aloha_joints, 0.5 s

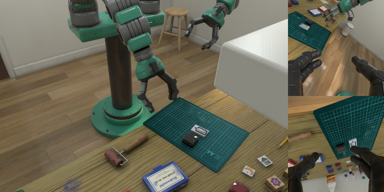R joints 13 20 -4 11 21 15 -107, 906 -259 118, 47 15 -87, -6 99 14, 67, tips 0 -45 146, 12 39 147, -12 39 147. L joints -31 14 31 14 19 23 15, 735 20 202, 17 -83 -53, -80 -43 42, 64, tips 0 43 146, 12 -39 146, -12 -39 146. Camera 1387 -609 579, -69 41 -60, 51 86 -1
[-0.534, 0.253, 0.537, 0.249, 0.332, 0.403, 0.257, 0.51, 0.000, 0.043, 0.146, 0.012, -0.039, 0.146, -0.012, -0.039, 0.146, 0.232, 0.355, -0.076, 0.201, 0.361, 0.270, -1.865, 0.53, 0.000, -0.045, 0.146, 0.012, 0.039, 0.147, -0.012, 0.039, 0.147]

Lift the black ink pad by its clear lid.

[-0.587, 0.367, 0.581, 0.225, 0.958, 0.500, -0.393, 0.48, 0.000, 0.039, 0.145, 0.012, -0.038, 0.146, -0.012, -0.038, 0.146, 0.188, 0.435, -0.081, 0.128, 0.335, 0.248, -1.830, 0.50, 0.000, -0.040, 0.145, 0.012, 0.039, 0.147, -0.012, 0.039, 0.147]
